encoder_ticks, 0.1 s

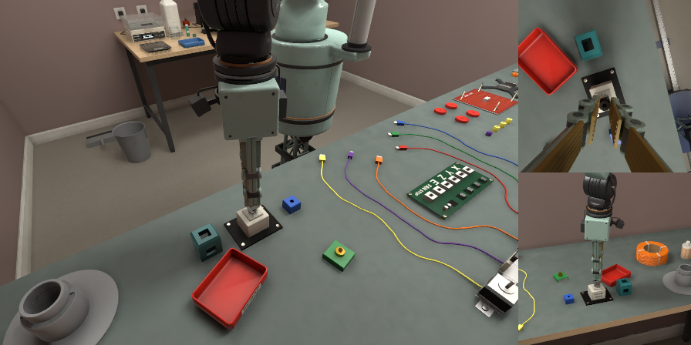R joints -42 42 120 1 18 -112, 519 437 113, -1 0 -100, -45 -89 0, 18. Torso joints 229. Camera 718 767 487, -42 -64 -64, -83 56 -1
1574,2531,3413,2057,2250,769,18,229

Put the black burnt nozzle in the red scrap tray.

1573,2528,3415,2045,2249,559,9,229
